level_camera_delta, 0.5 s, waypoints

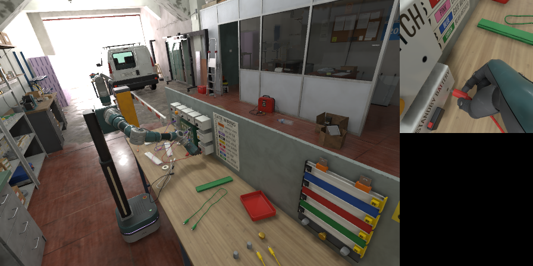R -94 813 1329, 39 80 46, 54 21 -81, 2, tips 15 36 124, 16 61 125, 7 45 63, -10 43 56, -22 42 51. Base. Camera 1763, -5 44 90, 99 11 0

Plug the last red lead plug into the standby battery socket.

R504500502500500500498t501509497i501490497m500500500r500500500l500500501 B500500500
